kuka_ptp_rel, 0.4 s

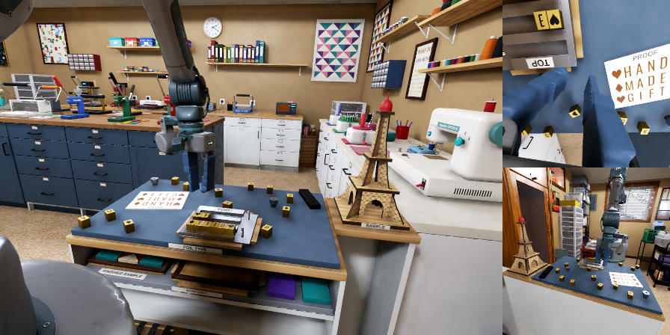R joints -14 39 104 -4 38 25, 560 120 79, 0 -5 -100, 14 99 -5, 29. Torso joints 206. Base. Camera 11 -259 340, 89 35 -30, 38 -92 3

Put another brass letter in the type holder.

PTP_REL {A1 -3.59, A2 4.71, A3 -10.02, A4 1.87, A5 4.08, A6 -43.07}
